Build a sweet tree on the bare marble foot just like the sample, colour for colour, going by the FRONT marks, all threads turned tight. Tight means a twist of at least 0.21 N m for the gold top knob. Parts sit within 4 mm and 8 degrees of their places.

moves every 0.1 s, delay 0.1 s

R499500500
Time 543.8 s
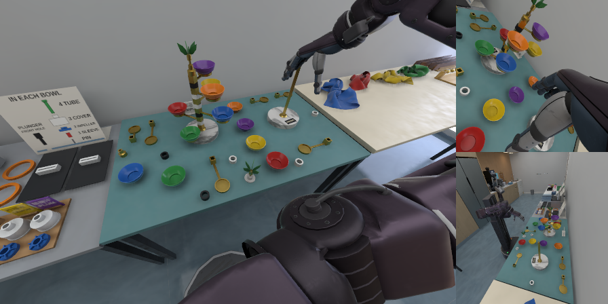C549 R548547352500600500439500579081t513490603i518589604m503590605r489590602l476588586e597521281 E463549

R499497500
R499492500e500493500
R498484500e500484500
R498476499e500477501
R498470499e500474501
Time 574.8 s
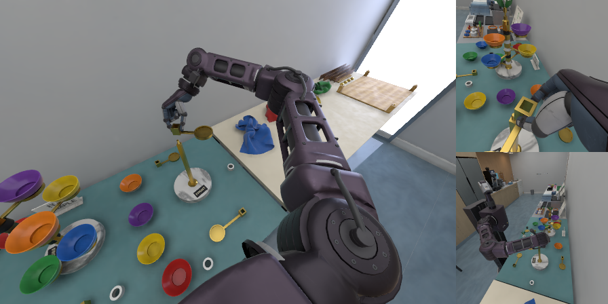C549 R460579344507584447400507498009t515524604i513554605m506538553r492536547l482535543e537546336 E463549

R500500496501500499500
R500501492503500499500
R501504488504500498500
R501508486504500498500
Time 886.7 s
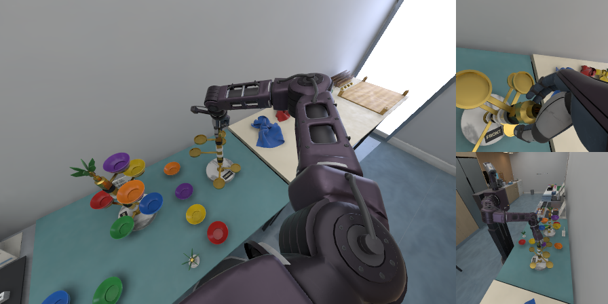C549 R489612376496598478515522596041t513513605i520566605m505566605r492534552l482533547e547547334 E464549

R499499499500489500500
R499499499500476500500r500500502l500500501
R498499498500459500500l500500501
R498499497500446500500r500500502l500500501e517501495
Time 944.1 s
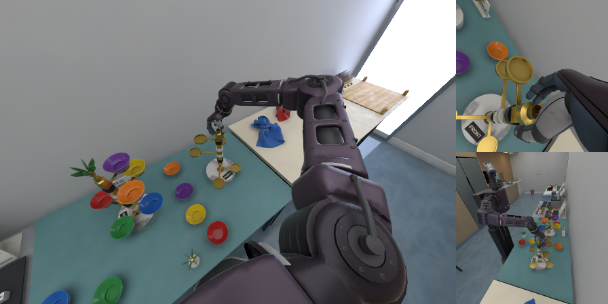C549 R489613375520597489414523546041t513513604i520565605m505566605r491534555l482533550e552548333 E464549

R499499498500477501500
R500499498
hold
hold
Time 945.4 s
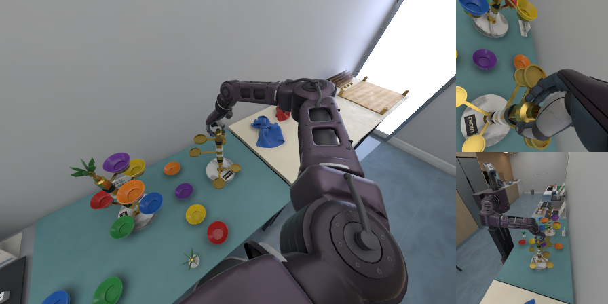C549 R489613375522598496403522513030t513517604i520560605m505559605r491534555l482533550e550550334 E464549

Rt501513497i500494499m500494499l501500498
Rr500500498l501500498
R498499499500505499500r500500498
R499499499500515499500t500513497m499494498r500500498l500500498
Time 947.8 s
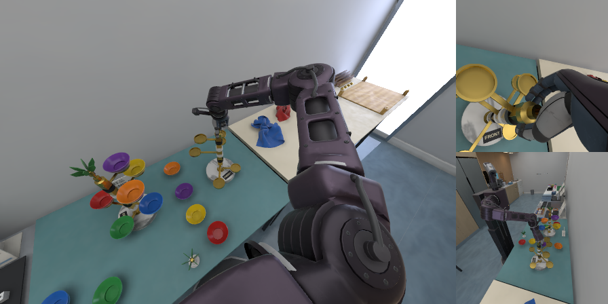C549 R489613376499597478505522597036t512514604i520562605m505564605r492534548l482534543e546542334 E464549

Rr500500505
Rl500500502
R500499498501499500500
R500499498504490500500r500500501l500500501
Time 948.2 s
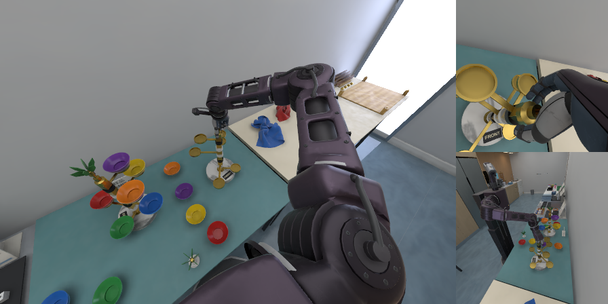C549 R489613376499597478505522597040t513513604i520565605m505565605r492534554l482533548e546542334 E464549

R499499497508477500500l500500501
R499500497510460502500r500500501l500500501
R499500496510448503500l500500501
R500500497506444503500l501500501
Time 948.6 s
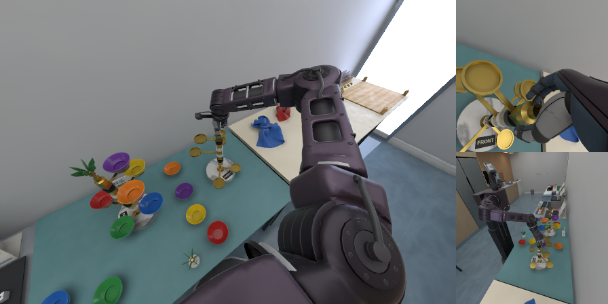C549 R489613376504599487471513595040t513513604i520565605m505565605r492534555l482533549e554544332 E464549

R500499497503446502500
R499499498501449501500
R499499499500451501500
R499499499500450501500
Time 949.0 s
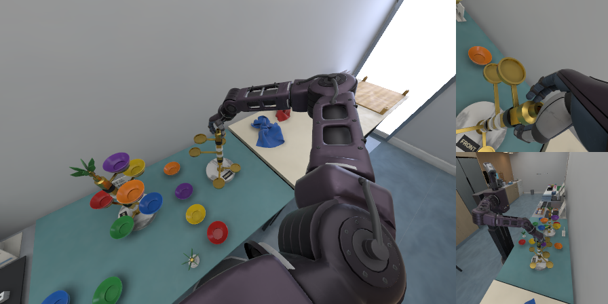C549 R489613375507600494422509562040t513513604i520565605m505565605r492534556l483533550e558546331 E464549

R500499498500446501500e485515506
R500500497500442501500
R499499497500446501500
R498499497500456501500
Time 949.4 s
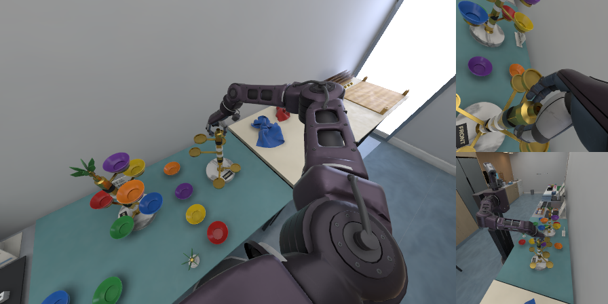C549 R489613375509600500400509500040t513513604i520565605m505565605r492534556l483533550e553551333 E464549

R499499498501471500500
hold
hold
R500499498500500500500
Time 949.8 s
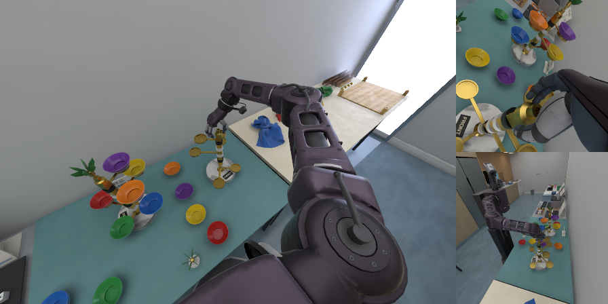C549 R489613375507600503409508458040t513513604i520565605m505565605r492534556l483533550e545555335 E464549

hold
hold
Rt500509500i500492500m500492500
Rt500504500i500499501m500499500
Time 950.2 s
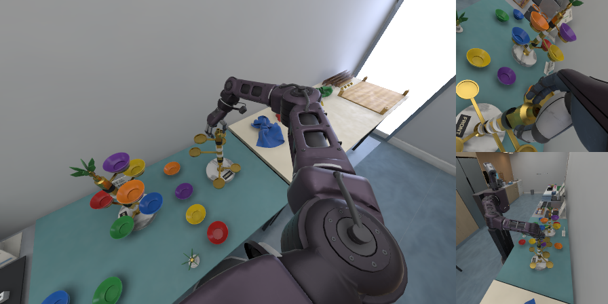C549 R489613375507600503409508458039t513513604i520565605m505565605r492534556l483533550e545555335 E464549

Rt500501500i500500501m500499500
R500499499i500496500m500495500
Rm500495500
Ri500494500m500495500
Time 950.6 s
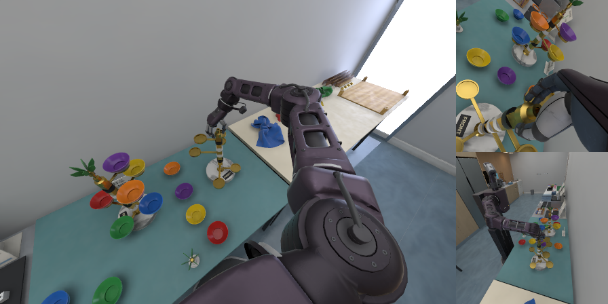C549 R489613375507600503409508458032t513515604i520560605m505559605r492534556l483533550e545555335 E464549

Rt500505500i500498500m500499500
Rt501514497i499495498m500495498r500500498l500500499
Rt501519496i499493498m499492497l500500498
Rt501515496m499493497r500500497
Rt501516496i499492498m500492497l500500498
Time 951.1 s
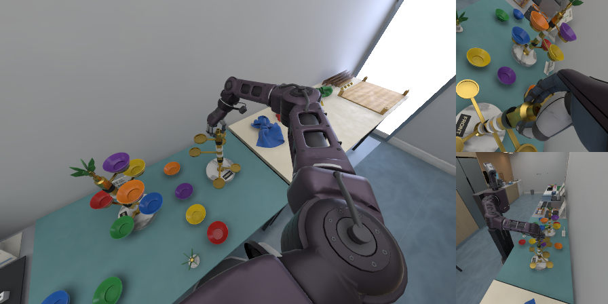C549 R489613375507600503409508458025t513519604i520556605m505557605r492534554l482533549e545555335 E464549

Rr500500498l500500498
R499499498500502500500r500500498
R499499498500508500500r500500498l500501498
R500499498500514500500t501517496r500500498e512494498
R499499498500517500500r500500498l500501498
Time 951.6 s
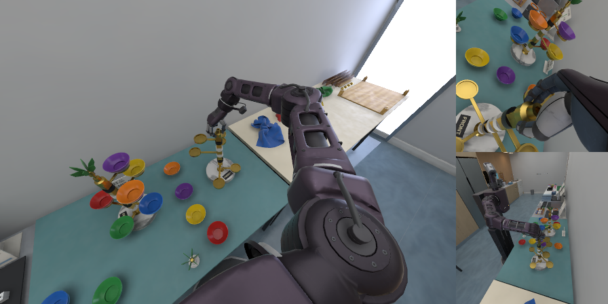C549 R489613375507600503408508462025t512519604i520555605m505556604r492534551l482533546e546555334 E464549

R499499499500518500500t503517496m499492498r500500498
R499499499500519500500t505517496l500501498
R499499499501519500500t506519495i499493498m499491497r499501499
R499499499501519500500
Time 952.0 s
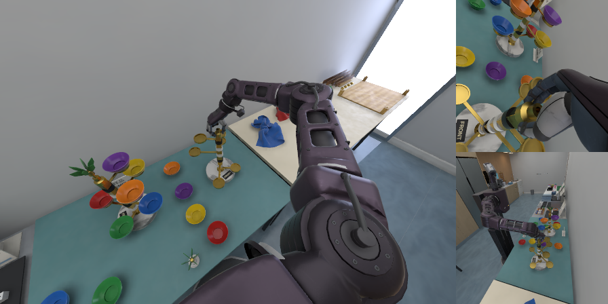C549 R489613375508600501401508486024t510519604i520555605m505556605r492534548l482535543e552552333 E464549

R499499499500519500500i499492498r500501499
R499499499500519500500t505522494i499491498m500491497r500501499
R499499498500519500500i499491497m500491496r500501499
R499499498500519500500r500501499
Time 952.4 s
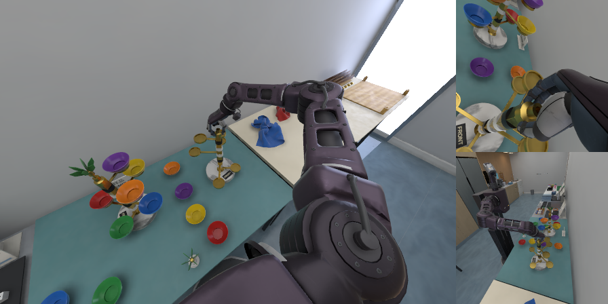C549 R489613375508600499401508508024t511519604i520555605m505556605r492535548l482535543e555550332 E464549

R499499498500519500500t506522493i498491497m500490496
R499499499500519500500t508522493r500501500e504489498
R499499499500519500500
R499499499500519499500
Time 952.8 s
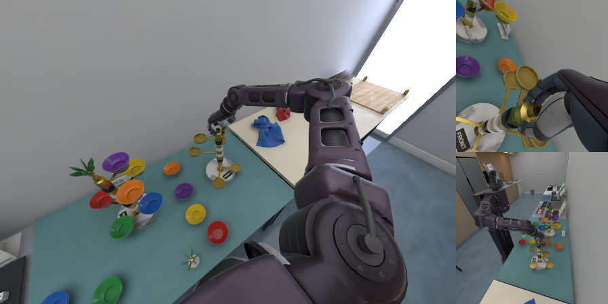C550 R489613375507600497405508531024t510519604i520555605m505556605r492536547l482535543e557548331 E464549

R499499498500518499500
R499499498500518499500
R499499498500519500500e504499498
R499499498500519500500
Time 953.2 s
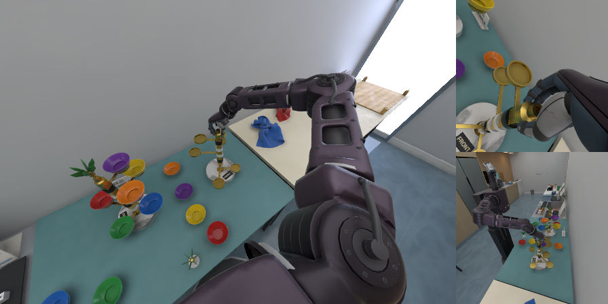C550 R489613375507600495415508552024t511519604i520555605m505556605r492536547l482535543e558545331 E464549

R499499498500519500500
R499499498500519499500
R499499498500519499500
R499499498500519499500
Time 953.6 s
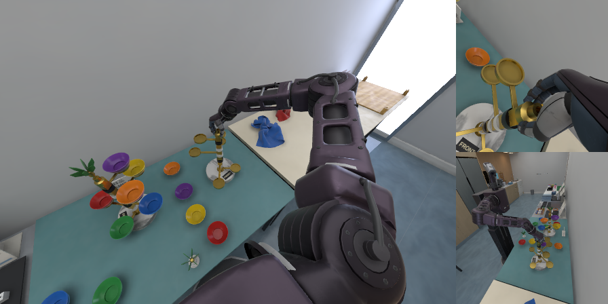C550 R489613376505600494430508571024t510519604i520555605m505556605r492536547l482535543e558545331 E464549

R499499498500519500500t509522494i498490497
R499499498500520500500
R499499498500520500500
R499499498500519499500
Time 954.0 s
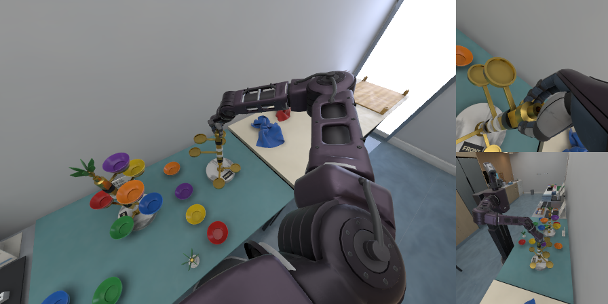C550 R489613376503600493449508586024t510519604i520555605m505556605r492536547l482535543e557545331 E464549

R499499498500519499500t509520494m500490496
R499499498500519499500
R499499498500518499500
R500499498500514499500t512519494i498491497
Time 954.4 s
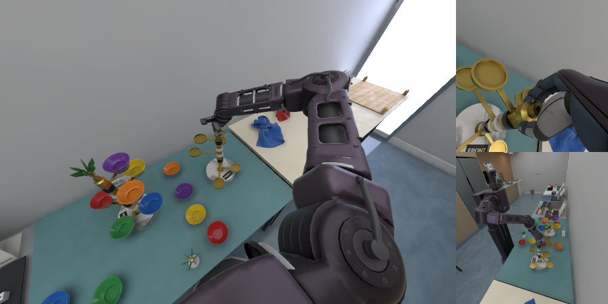C550 R489613376502600492474508596024t509520604i520555605m505557605r492536547l482535543e553545332 E464549

R500499498500510499500
R499499498500508500500t514519494
R500499498500500500500
hold
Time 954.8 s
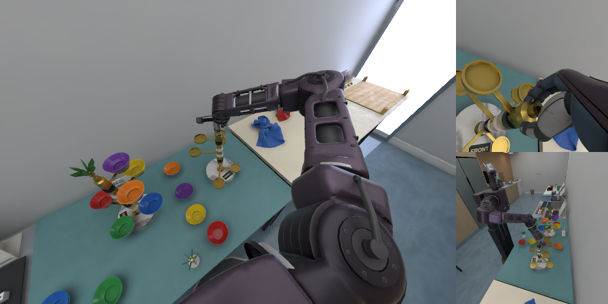C550 R489613376501600492485508598024t508520604i520555605m505557605r492536547l482535543e552545332 E464549

hold
R499499498
hold
Rt515521494i498489497m499489496
R499499498500504499500
R499499498500508499500
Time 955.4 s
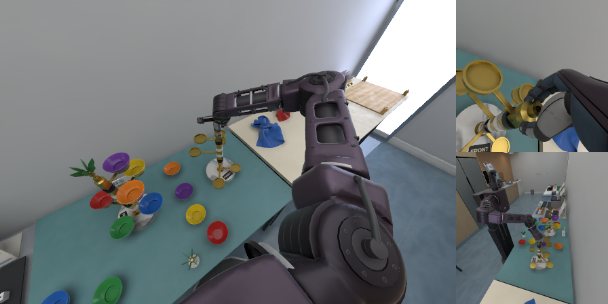C549 R489613376501600492482508598024t509520604i520555605m505557605r492536547l482535543e553545332 E464549

R499499498500508500500
Rt504516495
R501499498500502500500t501515495i499491497
hold
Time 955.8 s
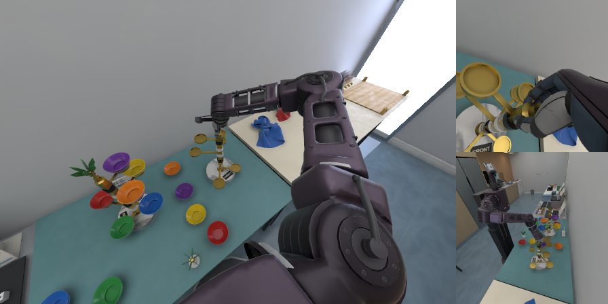C550 R489613376500600492489508599021t519522604i519554605m504557605r492536547l482535543e552545333 E464549

Rt500514496
Rt500515495m501489496
hold
Rt499516495
R501499498t498517495m500488495
Rt499511497i499495498m500493497
Rt500502500i500499500m500499500
Rt500498500i500502500m500502500
Rt500496500i500503500m500503500
Rt499492500i500509500m500507500r500499501l500499501
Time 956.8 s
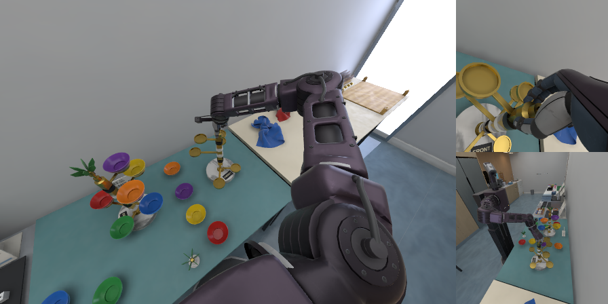C549 R489613376500600492490508599024t518521604i520556605m505558605r492536547l482535543e552545333 E464549

Rt497493500i500510500m500508500r500500503
Rt496496500m500505500r500499503l500498504
Ri500502500m500501500r500497504l500499503
Rt497500500r500498504
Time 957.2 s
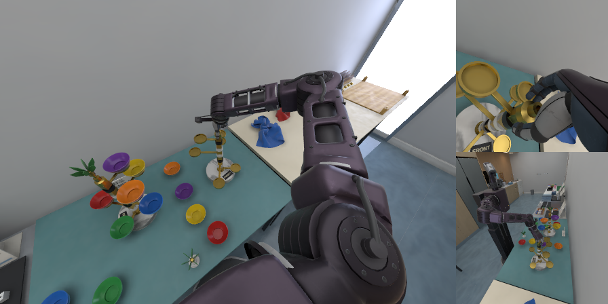C549 R489613376500600492490508599040t516513604i520566605m505566605r492535550l482534544e552545333 E464549

Rl500500501
R499499499500497500500r500500502l500500501
R499499499500489500500r500500502
R499499499500478499500l501500501
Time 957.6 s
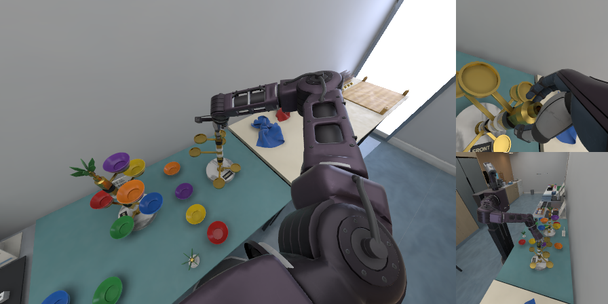C549 R489613376501600492488508599040t513513604i520565605m505566605r492533554l481533547e552545333 E464549

R499499499499465499500l501500503
R499499498499457499500l501499502e514499495
R499499498500453500500l500500502
R499499498501454501500
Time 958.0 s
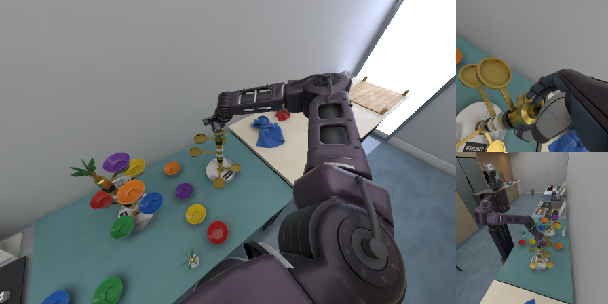C549 R489613376505600492453510588040t513513604i520565605m505566605r492533555l482533549e556546332 E464549

R499499499501462501500
R499499499501473500500
R499499499500486500500
R500499498500494500500
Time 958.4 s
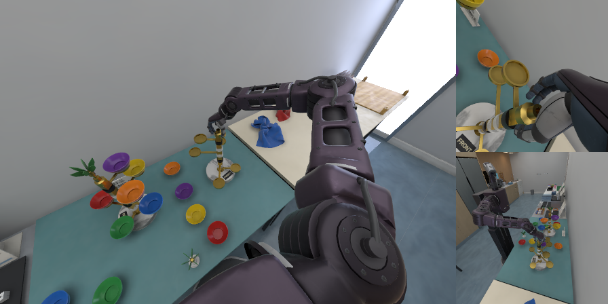C549 R488613376507600496417509555040t513513604i520565605m505566605r492533555l482533550e558547331 E464549

hold
hold
hold
hold
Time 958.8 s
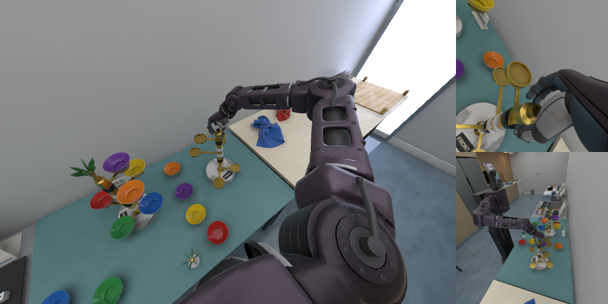C549 R489613376507600496414508550040t513513604i520565605m505566605r492533555l482533550e558547331 E464549

Rt500509500i500491500m500491500
Rt500503500i500499500m500499500
Rt501512498i499495499m500495498r500501499l500500499
Rt502522494i499491498m500492497r500500498l500500498
Rt503529490i498486497m500487496r500500497l501500498
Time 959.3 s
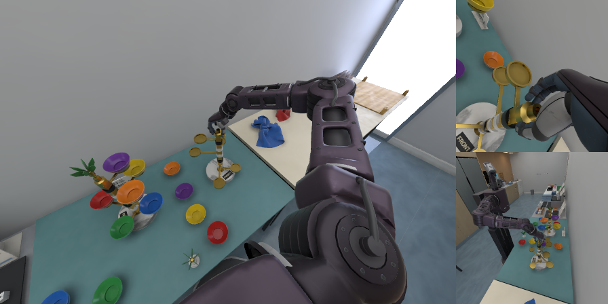C549 R489613376508600496414509550029t513519604i520560605m505560604r492534554l482533550e558547331 E464549

Rl501500498
Rt502528490i499487497m499487496r500500498l501500498
Rt502528489r500500498l500500498
R498499500500502500500t502529489r500500498l500500498
R498499500500505500500t502529488i498489496r500500498l500500498
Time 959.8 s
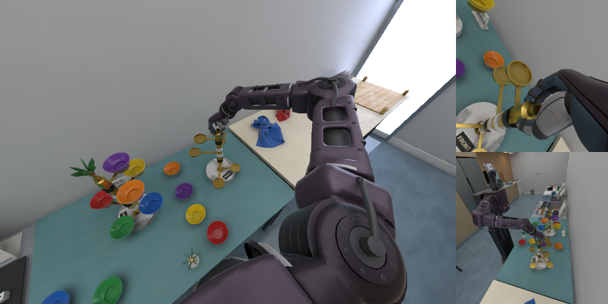C549 R489613376507600496414508550023t514521604i520556605m505557604r492533551l483533547e558547331 E464549

R498499500500508500500
R498499500500510500500r500501498l500501498
R498499500500511500500e499495500
R498499501500511500500
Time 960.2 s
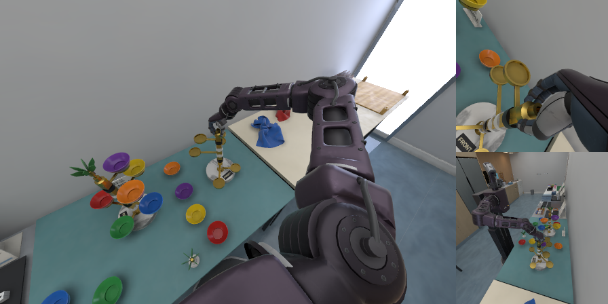C549 R489613376507600495418508557023t512521604i520555604m504557604r492534549l482533544e558547331 E464549

R498499501500511500500
R499499501500512500500t506529488r499501499l500501499
R499499501500512499500
R499499502500512499500
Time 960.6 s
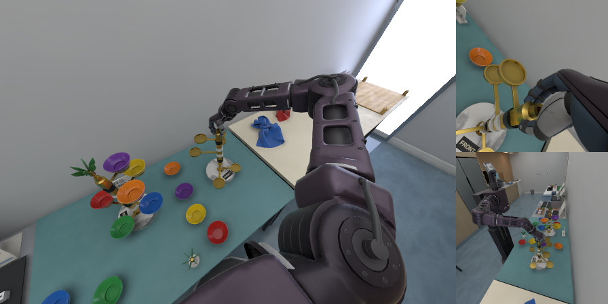C549 R489613376506600494427508568022t509521604i520555604m505558604r492534548l482534543e558546331 E464549

R499499502500510499500
R499499502501508500500t510529488i498491497m500486494r500501500
R499499502501506500500
R499499502500505500500t512530488
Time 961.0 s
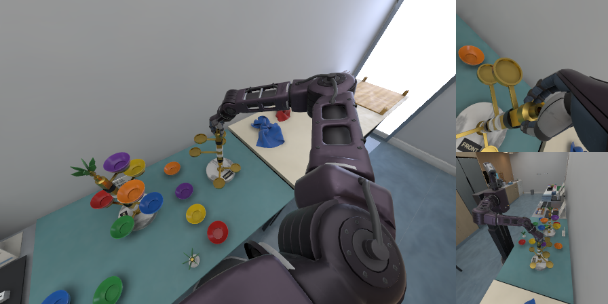C549 R489613376506600493436509576022t507521604i520554604m505558604r491535547l482535543e558546332 E464549

R499499502500505500500
R499499502500505500500
R500499502500505499500t514530488
R500499502500505499500
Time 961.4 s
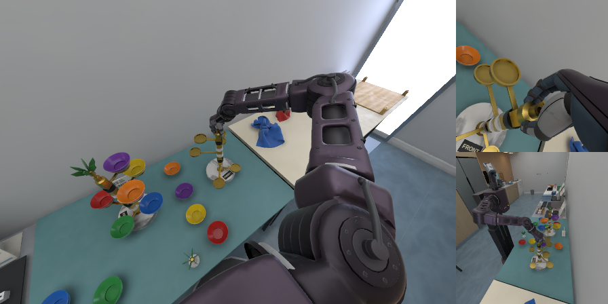C549 R489613376505600493440508579022t507521604i520554604m507558604r491536547l482535543e558546332 E464549

R500499502500505499500
R500499502500505500500t514530487
R500499502500505500500
R500500500500500500500
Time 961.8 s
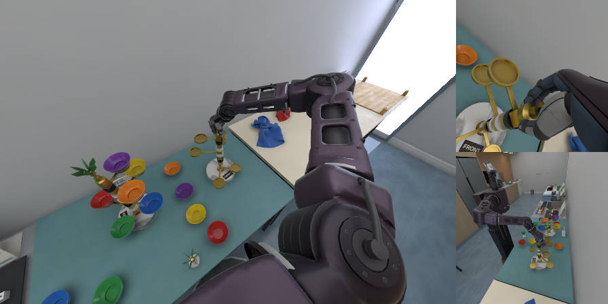C549 R489613376505600493443509582022t510521604i520553604m507558604r491536547l482535543e557546332 E464549

hold
hold
hold
Rt514530487m498485494
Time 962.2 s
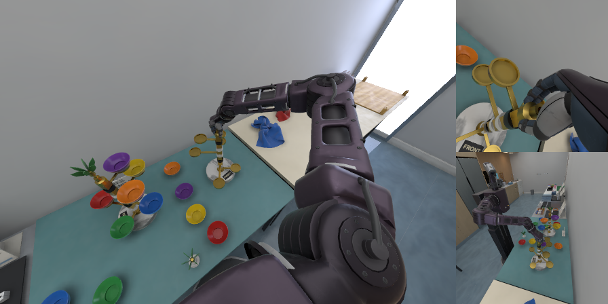C549 R488613375505600493442508581022t512522604i520554604m506558604r491536547l482535543e557546331 E464549

hold
R500500501500504500500
R500500501500508500500
R500500501500508500500
R500500501500506499500
hold
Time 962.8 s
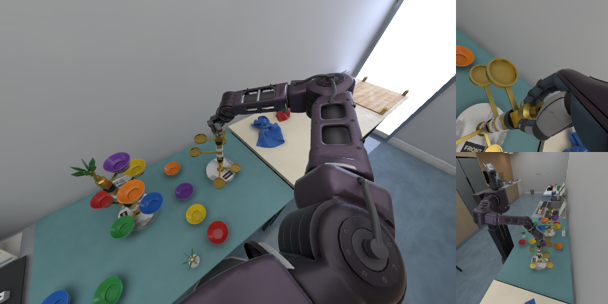C549 R488613375504600493447508584018t518525603i519553604m506558604r491536547l482535543e557546332 E464549

Rt507528488i498490497m498481493
Rt492511496i499491498m499487496
Rt491501501i500493498m500490497
Rt492480509i501505503m501503503r500498506l501498505
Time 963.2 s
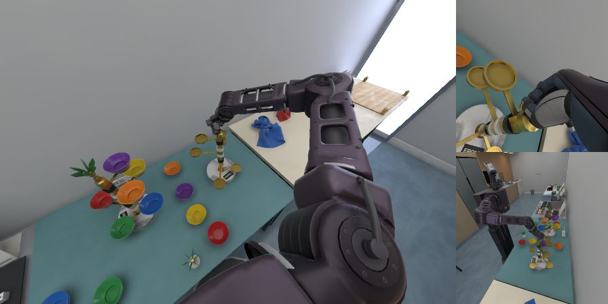C550 R488613375504600493448509585000t524546596i518548603m505552603r491536547l482535543e557545331 E464549

Ri501505502
R503500497t491478508i501504501
Rt489475507i501501500l500500502
Rt487473507r500500502
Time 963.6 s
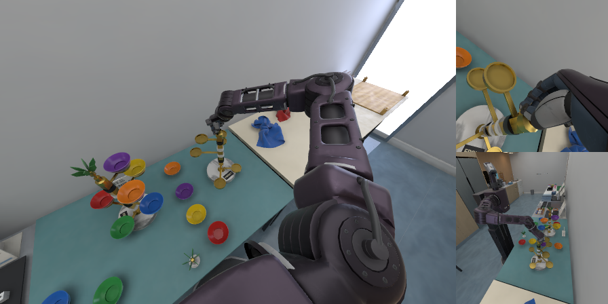C549 R488613376504600493449508585001t523541599i519553605m505554606r492534553l482533548e557545331 E464549

Rt485471506m500499499l500500501
Rt483471504r500500502l500500502
Rt482478501
Rt491496499
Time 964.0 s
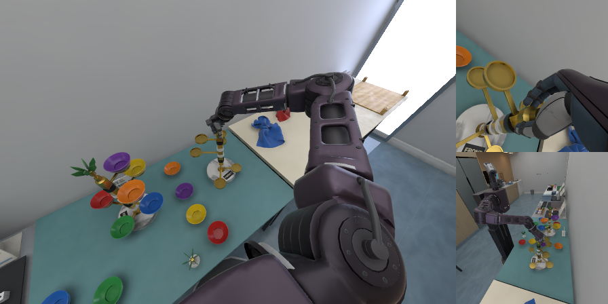C549 R488613376504600493449509585029t509513605i520553605m506556606r492534555l482533550e557545332 E464549

Rt504511500
Rt508515500m499496499
R499499498t507504499i500508500m499504499
Rt506491499i501517500m499515499
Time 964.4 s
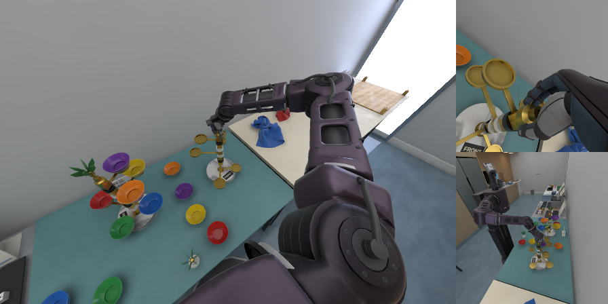C549 R488613376505600493449509586027t508516605i520554605m505557606r492534555l482533550e557545331 E464549

Rt506489499i500517500m500517499
R499499499i500510500m500511500
Rt500498500i500503500m501502500
hold
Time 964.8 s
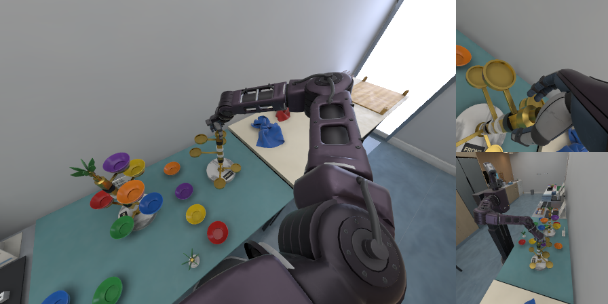C549 R488613376505600492449509586053t514506604i520571605m505572605r492534555l482533550e556545331 E464549

Rt499502500
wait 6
R500499499t500505500i500495500m500495500
hold
Rt500501500i500499500m500498500
Rt500508500i499497500m500497500r500500499l500500499
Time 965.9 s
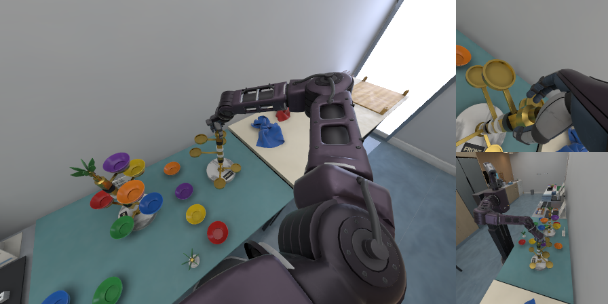C549 R488613376505600492449509586044t513511604i520567605m506568605r492534555l482533550e556545331 E464549

Rt499500500i500499500m499500500r501500500l500499500
Rt500508499i500495499m500496499r500500499l500500499
R500500499500494500500t500498500i500499500m500499500r500500501l501500500
R501500498500485500500i500501500
